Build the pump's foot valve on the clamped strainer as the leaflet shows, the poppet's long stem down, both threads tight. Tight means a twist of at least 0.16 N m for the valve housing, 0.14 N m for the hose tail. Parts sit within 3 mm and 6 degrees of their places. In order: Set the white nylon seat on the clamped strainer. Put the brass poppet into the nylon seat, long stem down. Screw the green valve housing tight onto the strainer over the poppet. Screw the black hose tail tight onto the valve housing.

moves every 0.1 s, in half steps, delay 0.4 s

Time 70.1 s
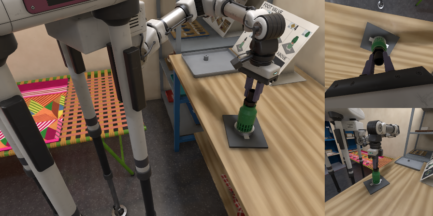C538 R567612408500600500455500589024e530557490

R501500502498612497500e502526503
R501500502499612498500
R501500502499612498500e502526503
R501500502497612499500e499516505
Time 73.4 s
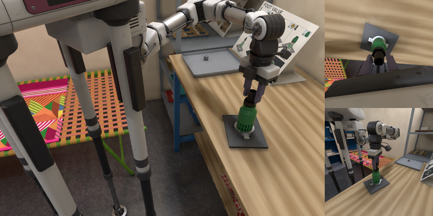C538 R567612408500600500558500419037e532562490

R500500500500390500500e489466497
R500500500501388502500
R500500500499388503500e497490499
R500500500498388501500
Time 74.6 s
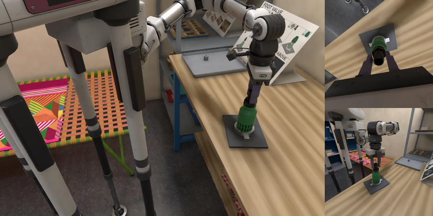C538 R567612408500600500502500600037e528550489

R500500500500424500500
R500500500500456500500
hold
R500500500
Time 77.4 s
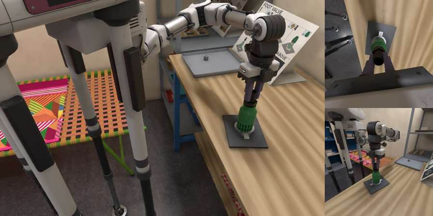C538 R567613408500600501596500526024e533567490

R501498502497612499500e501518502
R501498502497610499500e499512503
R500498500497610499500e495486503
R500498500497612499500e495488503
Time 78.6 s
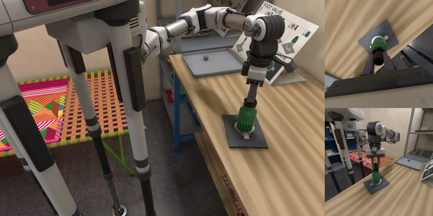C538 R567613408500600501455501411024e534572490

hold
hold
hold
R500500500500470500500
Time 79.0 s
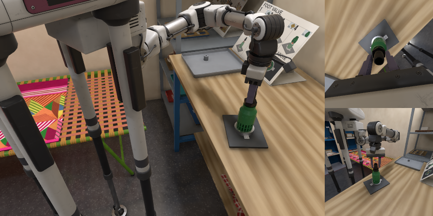C538 R567613408500600500452500412037e533569490

R500500500501438502500
R500500500501412502500e495478503
R502500499500396500500
R500500500500390500500e492472502
R500502500499390503500
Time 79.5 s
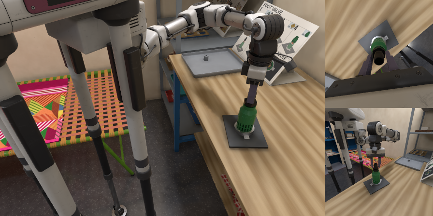C538 R567613408500600500466500406037e533569490

R500500500499388503500e493470500
R500500500500388500500
R500500500500388500500e492468498
R500500500499388503500
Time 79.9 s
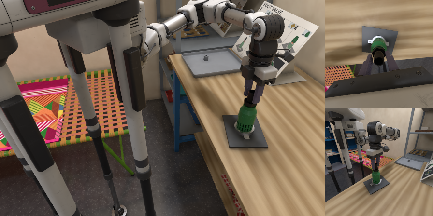C538 R567613408500600500540500408037e532564491

R500500500499388503500e491466496
R500500500501390502500
R500498500501390502500e490464494
R500500500500388500500e497492499
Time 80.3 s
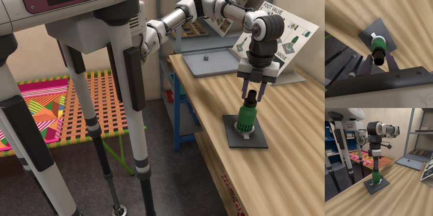C538 R567613408500600500595500469037e530558491

R500500500500388500500
R500500500499388503500e499494498
R500500500499388503500e501504502
R500500500500388500500
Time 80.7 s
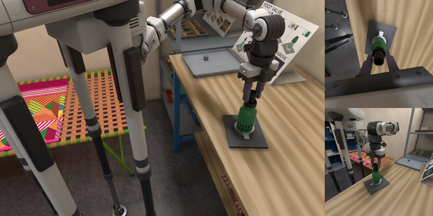C538 R567613408500600500587500549037e529551489

R500500500500390500500e500500500
R500498500501390502500e501504502
R500500500499388503500
R500500500499390503500e501506502
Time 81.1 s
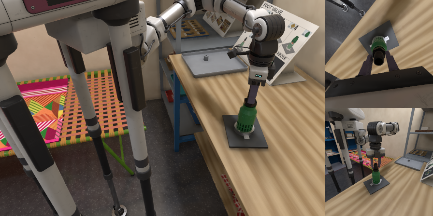C538 R567613408500600500522500598037e529551490

R500500500500404500500
R500500500500424500500
R498500501500456500500
hold
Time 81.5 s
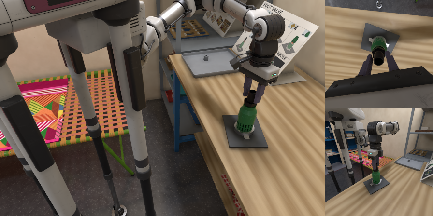C538 R567613408500600500443500582037e528550489

hold
R502500499500502500463
hold
R500500500
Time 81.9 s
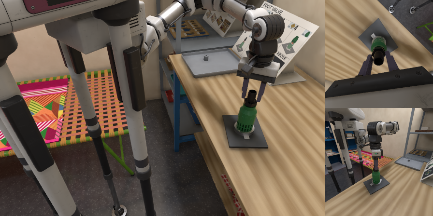C538 R567613408500600500412500548037e528549489

hold
hold
hold
R500500500500504500500
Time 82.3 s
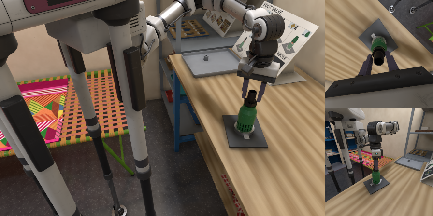C538 R567613408500600500413500548032e528549489

R500500500500528500500
R500500500500558500500
R500500500500586500500
R500500500499604498500e508530505
R500500500499610498500
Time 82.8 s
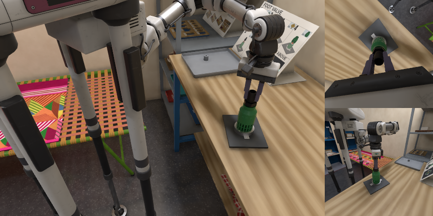C538 R567613408500600500413500549024e528549489

R500500500499610498500
R500500500499612498500e507530503
R500500500498612497500
R500500500498612497500e504526502
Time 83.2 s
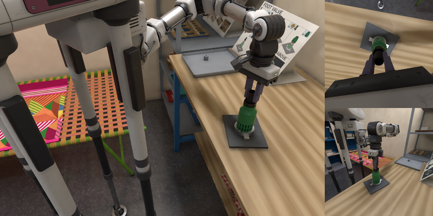C538 R567613408500600500455500589024e530556490

R500500500498612497500
R500500500498612497500
R500500500496612498500e500524504
R501500502497610499500
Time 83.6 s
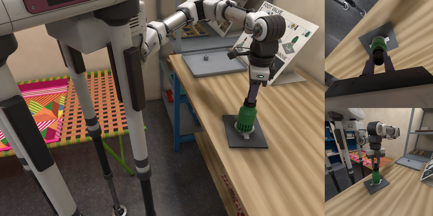C538 R567613408499600501536500593024e532562490

R501500502499610498500
R501500502499612498500e501516502
R501500502499612498500e494488506
R501500502499612498500e494488506
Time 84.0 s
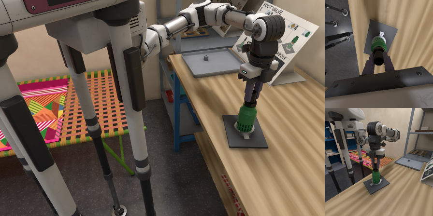C538 R567613408500600501593500536024e533568490

R501500502499612498500
R501500502497612499500e499514503
R501500502497612499500e492486507
R500500500497610499500e494490506
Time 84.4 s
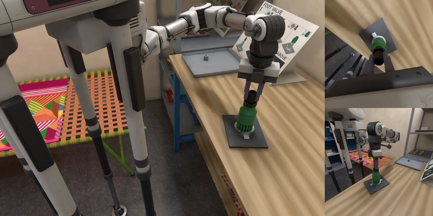C538 R567613408500600501589501455024e534570490

R501500502499608498500
R501500502497596499500e501520502
R500500500497576499513
R500500500497544499500
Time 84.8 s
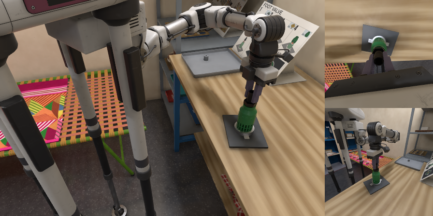C538 R567613408500600501527501404024e534569490

R500498500497516499500
hold
hold
hold
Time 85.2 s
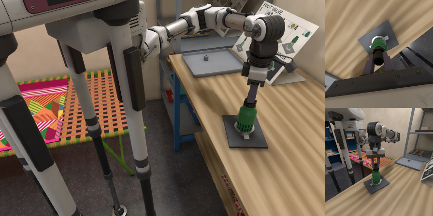C538 R567613408500600501458501409024e534572490

hold
hold
hold
R500502500500470500500
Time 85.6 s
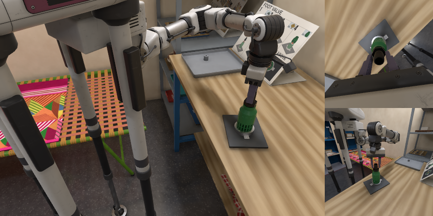C538 R567613408500600500452500412037e534572490

R500502500500438500500e497486502
R500500500501412502500
R500498500499398503500e496476500
R502500499498390501500
R501500502500388500500e494476501
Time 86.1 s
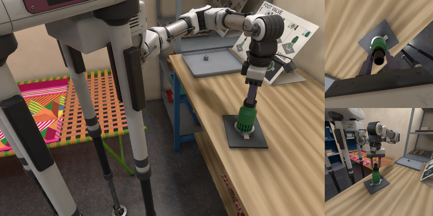C538 R567613408500600500460500409037e534572490

R498500501501388502500e492468502
R500500500501388502500
R500500500501388502500e495472499
R500500500498390501500
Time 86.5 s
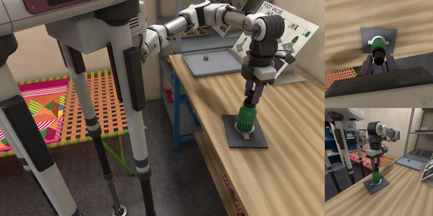C538 R567613408500600500530500405037e533568491

R500500500500390500500e491470501
R500500500501388502500
R500500500499388503500e491466496
R500500500498388501500
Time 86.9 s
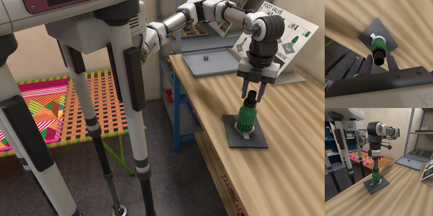C538 R567613408500600500591500459037e531562491

R500500500500388500500e490464494
R500500500501388502500e496484498
R500500500501388502500e500498500
R500500500498390501500
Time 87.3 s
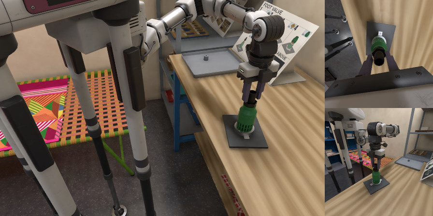C538 R567613408500600500592500540037e530555490

R500500500498390501500e499504503
R500500500501388502500
R502500499501388502500e501494497
R500500500500392500500e501506502
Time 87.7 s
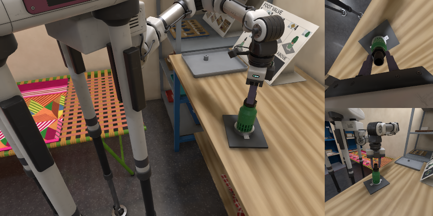C538 R567613408500600500532500595037e529551490

R500500500498404501500
R500500500498424501500
R500500500500456500500
hold
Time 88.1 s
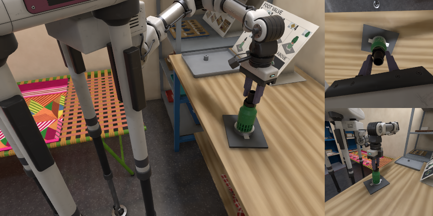C538 R567613408500600500452500588037e528550489

hold
R500500500500500500463
hold
hold
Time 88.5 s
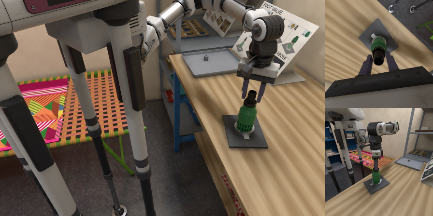C538 R567613408500600500413500549037e528549489

hold
hold
hold
R500500500500508500500
R500500500500544500500
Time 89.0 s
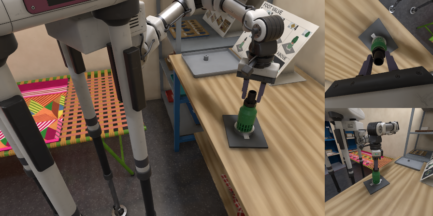C538 R567613408500600500412500548029e528549489

R500500500500582500500e508526505
R500500500500602500500
R500500500499608498500e508532505
R500500500499610498500
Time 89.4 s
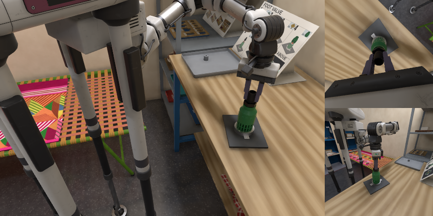C538 R567613408500600500413500550024e528549489

R500500500501612497500
R500500500499612498500e507530503
R500500500499612498500
R500500500498612497500e504526502
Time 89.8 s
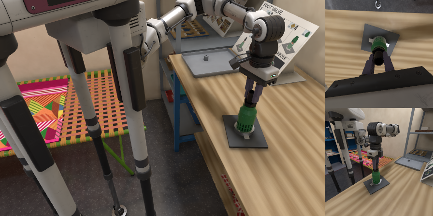C538 R567613408500600500466500594024e530556490

R500500500498612497500
R500500500498612497500e502524503
R501500502499612498500
R501500502499612498500
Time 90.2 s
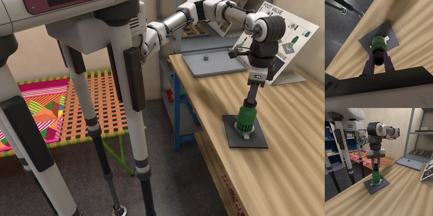C538 R567614408499600501546500589024e532563490

R501500502497612499500e503526501
R501500502497610499500e498506504
R501500502496610498500e491484508
R501500502496612498500
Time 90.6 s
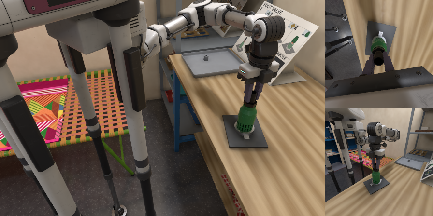C538 R567614408500600501597500525024e533568490

R501500502499612498500e499512505
R501500502499612498500
R501500502499610498500e497492502
R501500502499608498500e492482507
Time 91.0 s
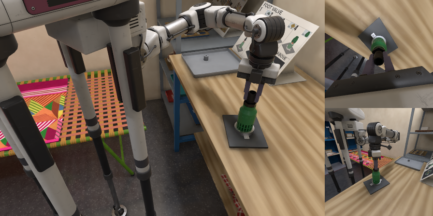C538 R567614408500600501584501445024e533569490

R501500502498600497500
R501500502497576499500e500510500
R500500500497550499500
R500498500497530499500
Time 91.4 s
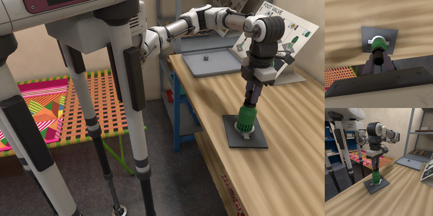C538 R567614408499600501516501401024e534571490

R500498500497518499500
R500498500497510499500
hold
hold
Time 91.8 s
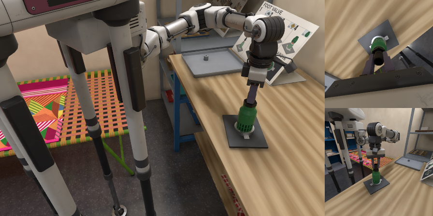C538 R567614408500600501460501408024e534571490

R500498500497500499514
hold
hold
hold
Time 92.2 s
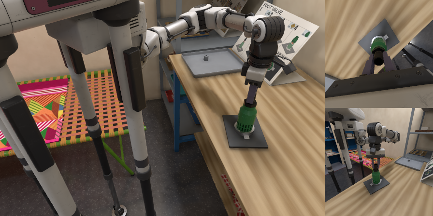C538 R567614408500600501452501412024e534572490

hold
hold
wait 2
R500474500500500500512e497474499
R500448500e492436495
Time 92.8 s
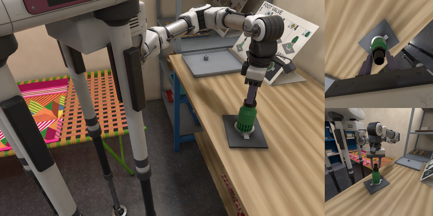C538 R567614408500600500452500412038e534572490

R492428498e487428498
R479420496e490444494
R469426495e491458496
R461438493
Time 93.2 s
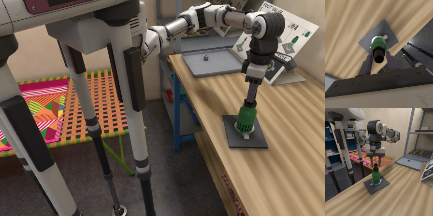C538 R567610408500600500452500412038e533570490

R455454492
R457466491
R465476493
R474484495
